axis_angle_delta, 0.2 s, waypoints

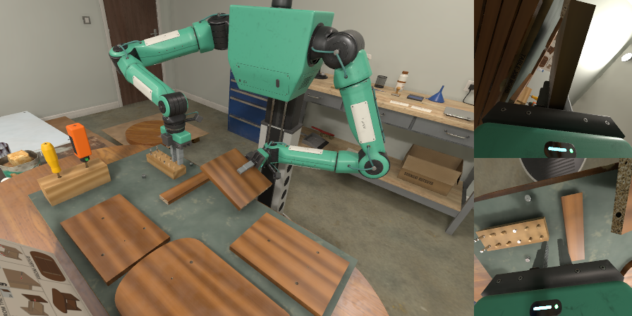R 468 -121 284, 0 0 -100, 9 100 0, 20. L 358 80 261, 100 -8 0, 3 37 93, 16. Base. Camera 970 473 772, -71 -47 -53, -59 81 6

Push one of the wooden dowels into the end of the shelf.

right position: -0.5 -2.4 -1.0; rotation: 0.47 0.87 -0.14 0.4
left position: 1.2 -0.9 2.0; rotation: -1.00 0.08 0.00 12.3; gripper: 0.0
base: 0.0 0.0 0.0
